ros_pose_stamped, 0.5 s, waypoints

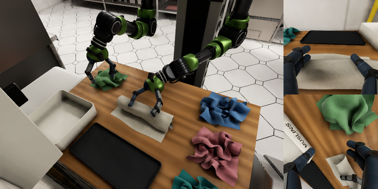R 556 -230 112, 10 0 -99, -90 42 -9, 74, tips 0 -46 146, 12 45 146, -12 45 147. L 601 2 66, 95 0 -31, -4 -99 -10, 94, tips 0 56 145, 12 -55 147, -12 -55 147. Base. Camera 960 251 600, -57 -39 -72, -50 87 -7
right_pose: {position: {x: 0.5560, y: -0.2301, z: 0.1124}, orientation: {x: -0.537, y: 0.842, z: -0.028, w: 0.045}}
right_gripper: {position: 0.0735}
right_thumb: {thumb_x: 0.0000, thumb_y: -0.0458, thumb_z: 0.1458}
right_index: {index_x: 0.0115, index_y: 0.0448, index_z: 0.1464}
right_middle: {middle_x: -0.0115, middle_y: 0.0449, middle_z: 0.1466}
left_pose: {position: {x: 0.6011, y: 0.0025, z: 0.0664}, orientation: {x: -0.808, y: 0.044, z: -0.587, w: 0.031}}
left_gripper: {position: 0.0940}
left_thumb: {thumb_x: 0.0000, thumb_y: 0.0562, thumb_z: 0.1452}
left_index: {index_x: 0.0115, index_y: -0.0546, index_z: 0.1467}
left_middle: {middle_x: -0.0115, middle_y: -0.0553, middle_z: 0.1466}
base: {forward: 0.0000, left: 0.0000, turn_left: 0.000}

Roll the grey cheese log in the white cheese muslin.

right_pose: {position: {x: 0.5559, y: -0.2302, z: 0.1124}, orientation: {x: -0.537, y: 0.842, z: -0.028, w: 0.045}}
right_gripper: {position: 0.0738}
right_thumb: {thumb_x: 0.0000, thumb_y: -0.0461, thumb_z: 0.1458}
right_index: {index_x: 0.0115, index_y: 0.0443, index_z: 0.1463}
right_middle: {middle_x: -0.0115, middle_y: 0.0453, middle_z: 0.1466}
left_pose: {position: {x: 0.6011, y: 0.0030, z: 0.0633}, orientation: {x: -0.808, y: 0.044, z: -0.587, w: 0.031}}
left_thumb: {thumb_x: 0.0000, thumb_y: 0.0564, thumb_z: 0.1452}
left_index: {index_x: 0.0115, index_y: -0.0545, index_z: 0.1467}
left_middle: {middle_x: -0.0115, middle_y: -0.0549, middle_z: 0.1467}
base: {forward: 0.0001, left: -0.0001, turn_left: 0.000}
